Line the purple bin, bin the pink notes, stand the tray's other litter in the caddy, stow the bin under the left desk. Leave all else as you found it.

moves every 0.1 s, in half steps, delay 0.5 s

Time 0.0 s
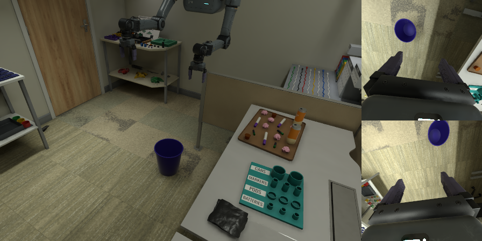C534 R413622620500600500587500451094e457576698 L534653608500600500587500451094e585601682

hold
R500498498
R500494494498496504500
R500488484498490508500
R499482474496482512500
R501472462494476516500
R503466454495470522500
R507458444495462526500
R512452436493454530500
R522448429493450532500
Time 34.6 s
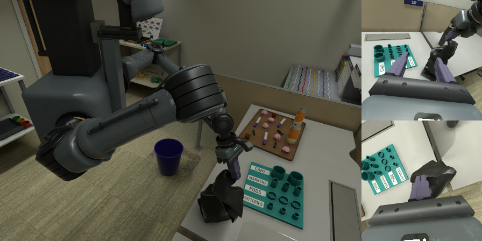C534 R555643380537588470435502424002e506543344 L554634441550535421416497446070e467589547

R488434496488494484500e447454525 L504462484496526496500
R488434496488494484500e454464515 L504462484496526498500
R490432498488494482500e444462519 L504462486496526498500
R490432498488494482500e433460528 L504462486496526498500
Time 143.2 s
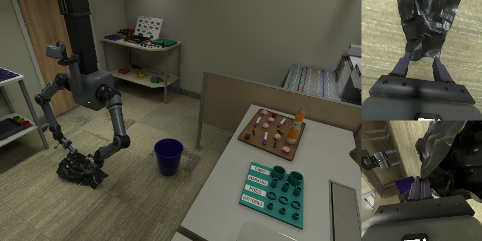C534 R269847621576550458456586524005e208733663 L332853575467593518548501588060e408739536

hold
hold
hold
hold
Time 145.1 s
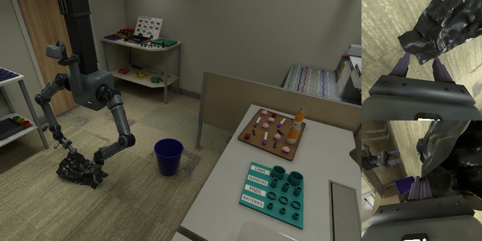C534 R269847621576550458456586524005e208733663 L333853575467593518449467579060e416744545

L500500500534406481500
L498500500534406481500
L498500500534404483500
L500500500534404481500
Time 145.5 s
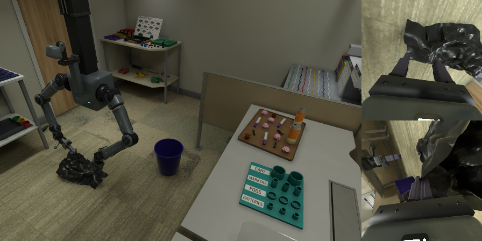C534 R269847621576550458456586524005e208733663 L333853575467593518408464514060e420747553

L504504500534412485500
L518520496528446501500
L534536487520480518500
L544542481517498528500
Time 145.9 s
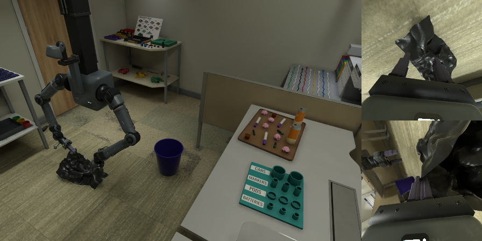C534 R269847621576550458456586524005e208733663 L332853575467593518421483442060e422750561

L546544481515502530500
L544542483515500530500
L538540485515500530500
L530530489513500524500
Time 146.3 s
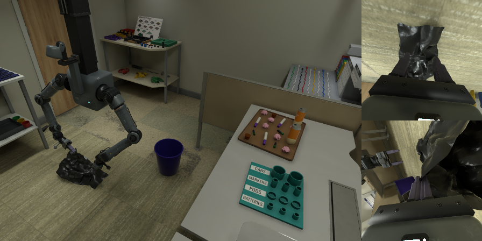C534 R268847622576550458456586524005e208733663 L336857574459588523452500412060e425750567

L520520492508500516500
L512512496504500510500
L508508496502500504500
hold
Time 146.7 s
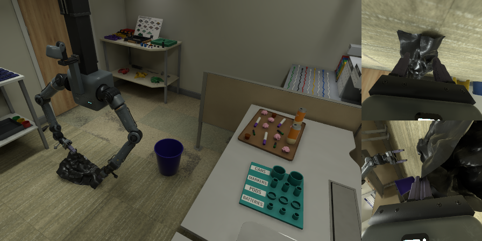C534 R269847621576550458456586524005e208733663 L346867570441574532452500412060e423751566

hold
hold
hold
hold
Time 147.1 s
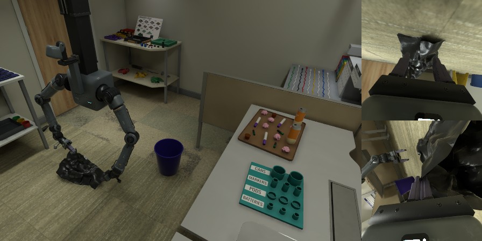C534 R269847621576550458456586524005e208733663 L349870568435567535452500412060e419753565

hold
L490506516494500488486
L481514530487502476500
L477514539483502470500
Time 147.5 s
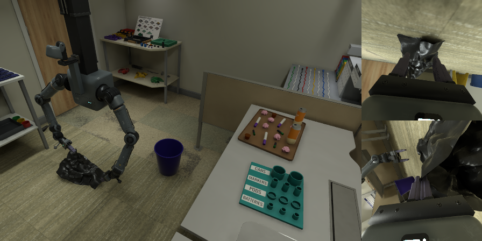C534 R269847621576550458456586524005e208733663 L349870568435567535452500412060e418753565

L477514537483502470500
L479514535483500470500
L479512533481500470500
L481512532481502470500
L481512534483502470500
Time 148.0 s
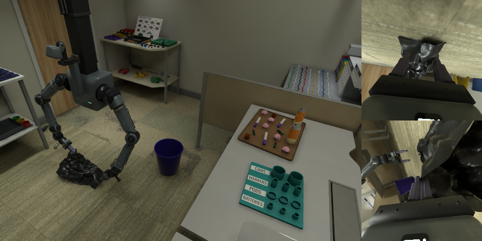C534 R269847621576550458456587524005e208733663 L347872572444576532451500413052e421753568

L481516532483502470500
L479518533483502470500
L479526527483502472500
L479536523485500474500
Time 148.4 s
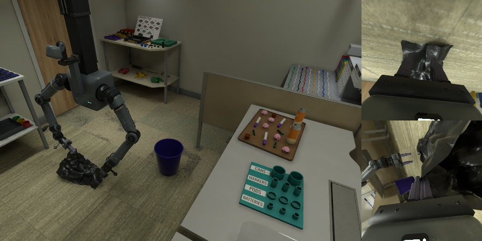C534 R269847621576550458456586524005e208733663 L342874580463590521450499413046e418756573

L482544514487500478500
L484548510490500482500
L490548504494500490500
L496546502498500496500
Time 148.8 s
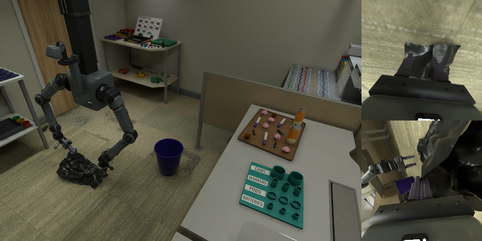C534 R269847621576550458456586524005e208733663 L337878588484598509449500414046e408761579

L502534498
L502520498
hold
L502502500
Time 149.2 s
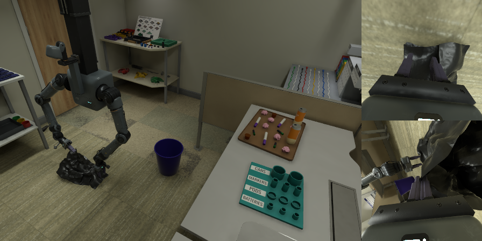C534 R269847621576550458456586524005e208733663 L333888591499600501449500414046e392765583

hold
L502502500500500500490
L502502500500500500490
L502502500500500500490
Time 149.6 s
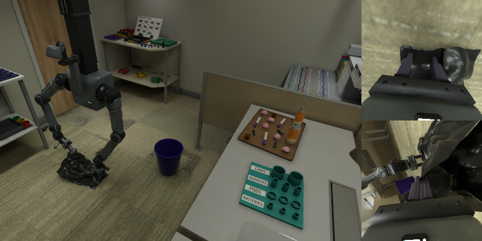C534 R269847621576550458456586524005e208733663 L333895591500600500449500414046e386766585

hold
L502502500500500500490
L502502500500500500490
L502502500500500500490
L502502500500500498490
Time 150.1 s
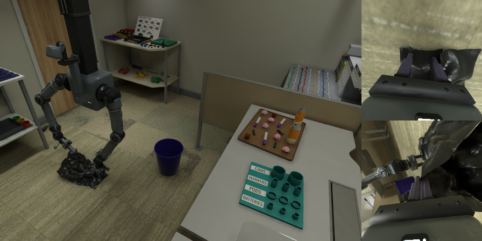C534 R269847621576550458456586524005e208733663 L333895591499600500449500414042e386766585

L502502500500500498490
L500502500500500500490
L502502502500500500492
L502502502500500500492
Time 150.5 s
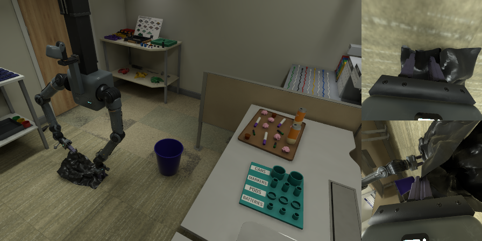C534 R269847621576550458456586524005e208733663 L333895591499600500449500414026e386766585

hold
L500502500500500500495
hold
hold
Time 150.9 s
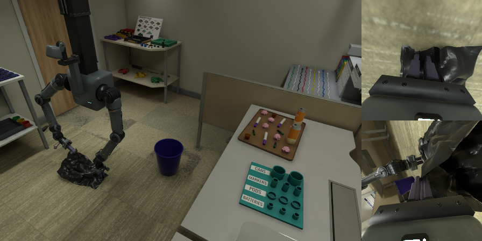C534 R269847621576550458456586524005e208733663 L333895591500600500449500414008e386766585

hold
hold
hold
hold
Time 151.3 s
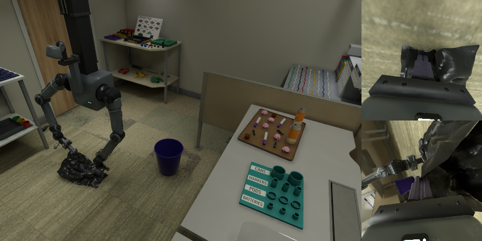C534 R269847621576550458456586524005e208733663 L333895591500600500449500414002e386766585

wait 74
R504488486500500498500 L502482500
R507478472498500496500 L502462500
R509474464496500494500 L502452496
R511472462496500494500 L502448490500500502500
R511472464498500494500 L499434476502498504500
R509472464498500494500 L499422464504498506500e563482470
R509474462496500494500 L501420454504498508500e561480473
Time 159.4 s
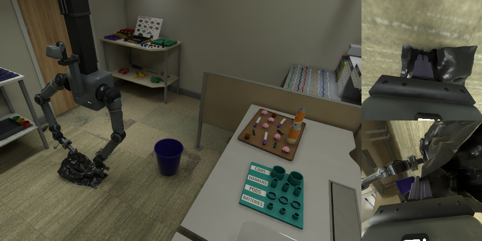C534 R269845619576549458457587524005e207732663 L333891591500600500449500414002e391765584

R509474460496498494500 L499420448502498508500
R509472462496498494500 L497420446502496508500
R505472462498500494500 L495420448504496508500
R505474464498500494500 L495420450504498508500
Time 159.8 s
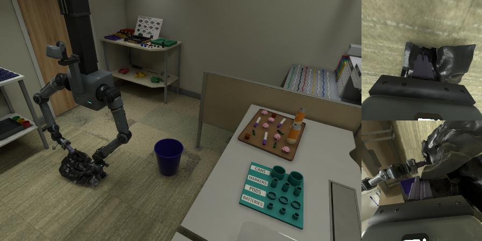C534 R272839612578545457461589522005e206731661 L334877588497600502449500414002e403763579

R507474462496500494500 L497420450502498508500
R509472462496500494500 L499420450502496508500
R509474464498500494500 L497418452504496508500
R505474464498500494500 L495418454504498508500
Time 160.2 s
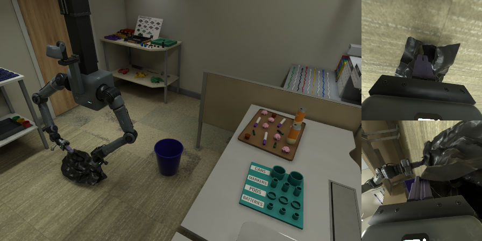C534 R274834605581541457464591519005e205730659 L335861580493600504451500413002e413759577

R505472464496500496500 L493418456504498508500
R505472464496500496500 L493416456504498508500e493498474
R505474464498500494500 L493416456504498508500e497486438
R507474462498500494500 L495416458504498508500e504468408
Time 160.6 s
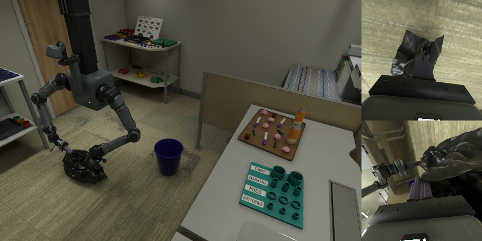C534 R276827596582536456469593517005e204729657 L335842570486599507452500412002e421756577

R509472460496500494500 L495414458504498506500e508456398
R509472460496498494500 L497412460504500506500e510444398
R509474464498498494500 L495412464506500508500e512434404
R509472464498500494500 L495412466506498508500e512428410
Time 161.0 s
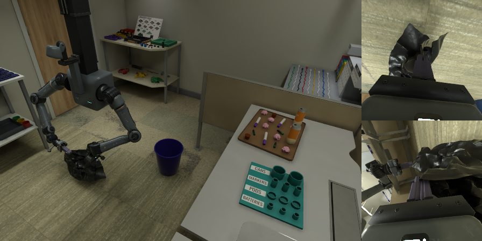C534 R278821589584531455472595515005e204729655 L334824562480597510453499412002e421754571

R509474466496500494500 L495414468506500508500e510424418
R507480474 L495416474506500508500e510422428
R506484482498500498500 L495416476506500508500e511418438
R506486486500500498500 L495416476504500508500e511414446
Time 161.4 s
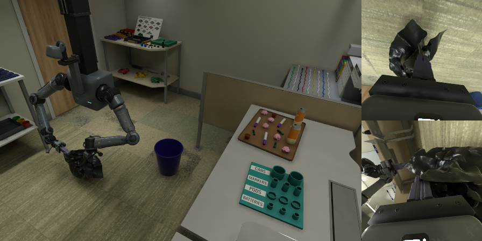C534 R280815582585527455476596513005e203729652 L333805555475596512453499412002e423743550

R504488486500500496500 L495414474504500508500e511412454
R504490488 L493414474504500508500e511416464
R502492490498500498500 L495418474504500506500e511418472
R502494492 L496434480504502506500e510434482
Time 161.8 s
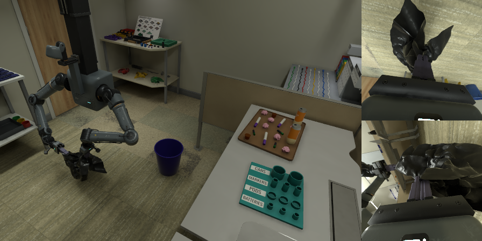C534 R281811575586523455479597511005e203729650 L332786548469594516454500411002e425726534

R502496496 L496454488e510456490
R502496498 L498474494502500502500e506476496
L498488498
L498496498
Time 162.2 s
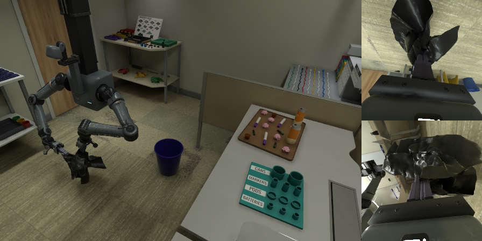C534 R282808573586522455481598510005e203729649 L331770544465592517454499411002e428711527

hold
hold
hold
R500500500
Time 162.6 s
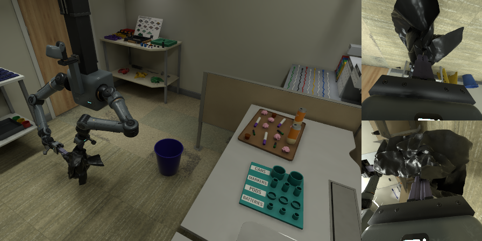C534 R282808572587521455481598510005e204729649 L331761541463591519454500411002e429701524

hold
hold
hold
hold
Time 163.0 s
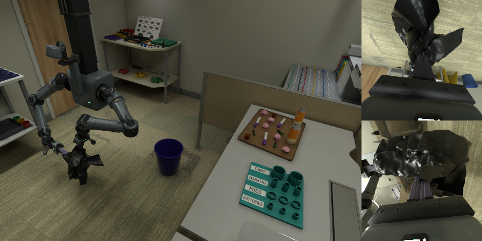C534 R282808572587521455481598510005e204729649 L331760541463591519453500411002e429701524

hold
hold
hold
hold
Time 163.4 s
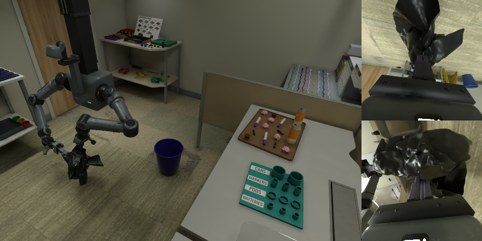C534 R282808572587521455481598510005e204729649 L331760541463591519453500411002e429701524

R498482486498514498500 L492528494502500504500
R495464472498528498500 L482554488504500508500
R493458470498534498500 L478564489504500510500
R491458470496536498500 L478566489504500508500
R489458470496536498500e501498528 L478566487504498508500
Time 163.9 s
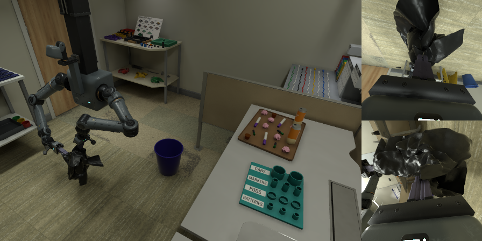C534 R282808572587521455481598510005e204729649 L331761541463591519453500411002e429701524

R489458468496536498500 L476564483504498508500
R489458466496534498500 L476562483502500510500
R489456466496534498500 L476562483502500510500
R489456468496536498500 L476564483504498508500
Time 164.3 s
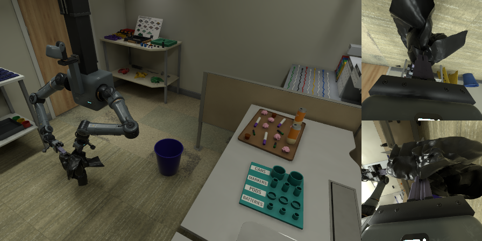C534 R281800566576519438485598512005e204728657 L327772539458588522453500412002e429707526

R487456468496536498500 L474564483504498508500
R487456470496534498500 L474562483502500508500
R487456470496534498500 L474564483502500508500e476528503
R487458470496534498500 L476564483502498508500e474528503
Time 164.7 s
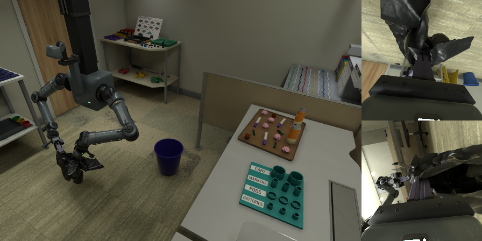C534 R279791560558517420489599513005e205729661 L322786536453584525453500412002e426714527

R487458470496536500500 L476562483504498510500e472532505
R487456470496536500500 L476562483504500510500
R487456472496534498500 L476564481502500508500
R487458472496534498500 L474564481502498508500
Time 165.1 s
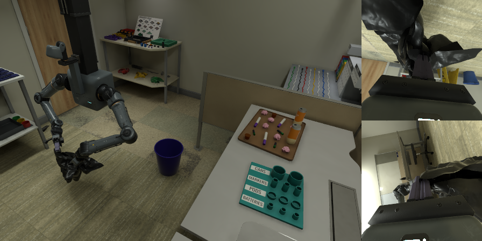C534 R277783554538515409493599513005e207732663 L318798533449581528453501412002e423720528

R487458474496534498500 L476564485504498508500
R489458476496536498500 L478562485504500508500
R489460476496534498500 L480558484502500508538
R494476484498520500500e541530477 L486536488
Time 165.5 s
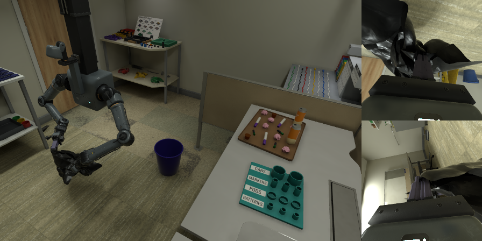C534 R275773547510512401497599511005e216742662 L312814530443576531453500412002e414729529

R496490492 L494512492500498500500
hold
hold
hold
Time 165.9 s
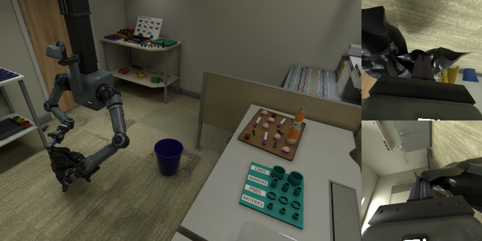C534 R272764543484509402502600509005e229753658 L307828527438571533453500412002e404736531

L502500502
hold
L504494498500500500510
L528468489498498502500
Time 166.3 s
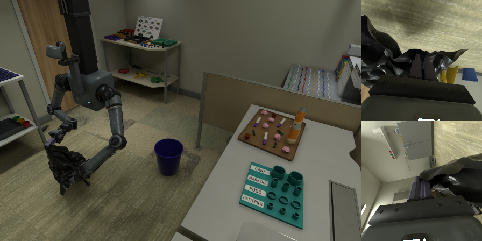C534 R271761541478509403502600508005e231754656 L306831525437570533454500411025e403737531

L552444483496494504520
L556450501492486508500
L543470529486478512500
L525486549484472516500
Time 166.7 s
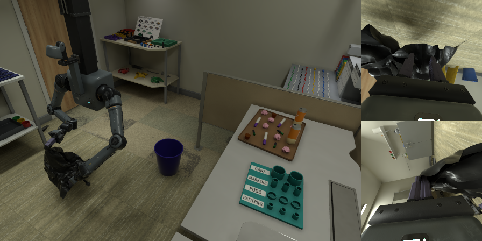C534 R272762541479509403502600508005e231754656 L306831526437571533454500411040e404736531

R496500506500502500500 L511494556482472518500
L507498554482472518500e551504553
L509498548482472518500
R502500496 L515496546482472516500
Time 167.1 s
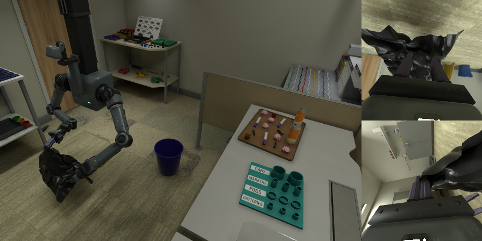C534 R272761540479509403502600508005e230754656 L315822525432569524461494408060e422731536

L517496548482470516500
L515496550482470516500
L513496552482472516500
L513496552482472518500
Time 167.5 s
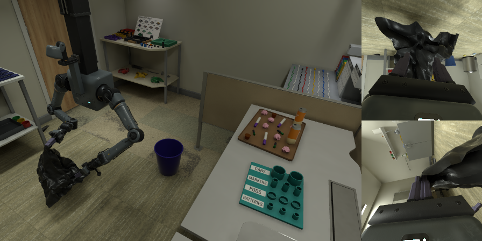C534 R271762541478509403502600508005e231754656 L319820536421561500483478404060e434732548

L515496550482470518500
L517496548480470516500
L517496548482472516500
L513496538486478512500
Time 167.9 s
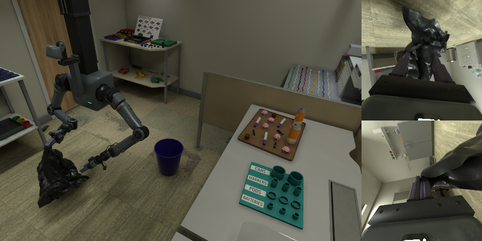C534 R272762541478509403502600508005e231754656 L322819547417550475507465407060e439738562

L509496526490484508500
L504498512494490504500
L502498504496496502500
L502498500
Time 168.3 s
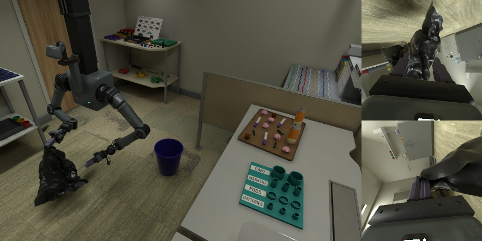C534 R272762541478509403502600508005e231754656 L326819558419534452531455416060e436746580

L502500500
hold
hold
hold
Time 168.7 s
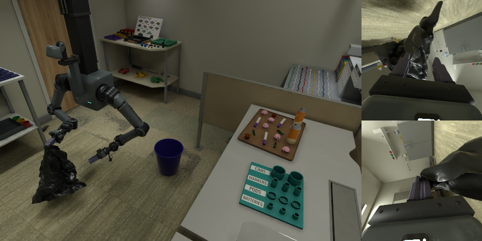C534 R271762541478509403502600508005e231754656 L328818563423527442542452423060e434749587

hold
hold
hold
hold
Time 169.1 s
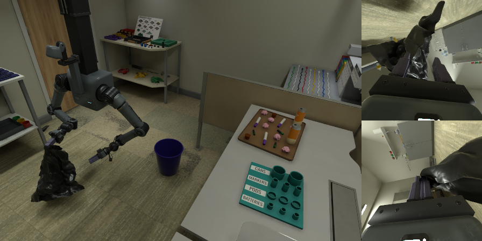C534 R272762541478509403502600508005e231754656 L328818563423526442542452423060e434749587

hold
hold
hold
hold
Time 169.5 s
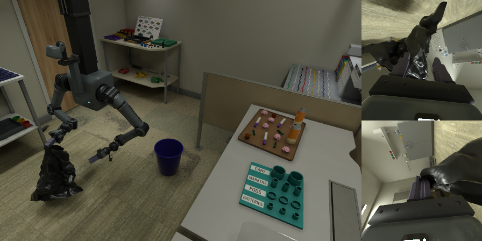C534 R272762541478509403502600508005e231754656 L328818563423526442542452423060e434749587

hold
hold
hold
hold
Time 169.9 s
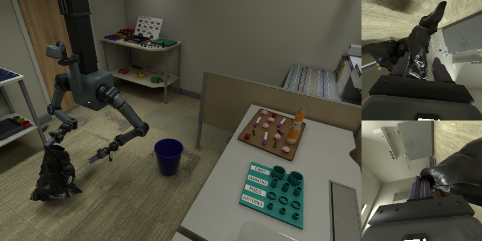C534 R271762541478509403502600508005e231754656 L328818563423526442542452423060e434749587

hold
hold
hold
hold
